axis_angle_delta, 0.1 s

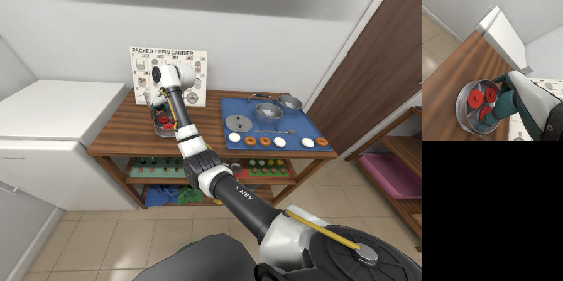R 682 -94 101, 16 -13 -98, 52 85 -3, 71, tips 15 -12 123, 15 105 124, 6 44 74, -10 40 66, -22 39 59. Base. Head -25 40. Camera 137 -38 507, 60 -32 -73, -42 -91 6

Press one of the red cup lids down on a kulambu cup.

position: 0.0 0.0 1.2; rotation: 0.45 -0.13 -0.88 1.1; gripper: 5.5; thumb: 0.0 1.5 0.1; index: 0.0 -1.1 0.1; middle: 0.0 0.0 -0.1; ring: 0.0 0.0 0.0; little: 0.0 0.0 -0.1
base: 0.0 0.0 0.0
